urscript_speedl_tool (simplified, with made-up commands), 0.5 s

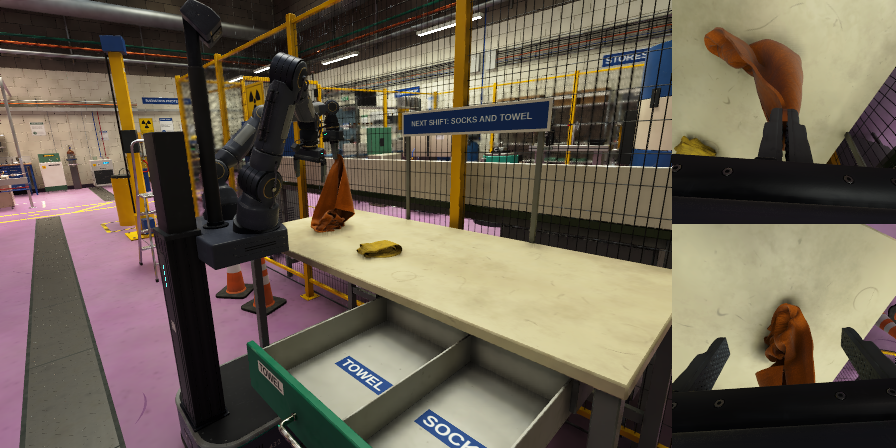R -112 157 1460, -5 96 26, -88 -17 45, 110. L -5 97 1725, 7 100 -5, 59 0 81, 3. Base. Camera 1249, -1 24 97, 100 5 0

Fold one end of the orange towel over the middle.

right: speedl(in_tool([0.000, 0.000, 0.000, 0.00, 0.00, 0.00]), a=5)
right: rq_move(0)
left: speedl(in_tool([0.000, 0.000, 0.000, 0.00, 0.00, 0.00]), a=5)
left: rq_move(255)
set_base([0.000, 0.000, 0.000])
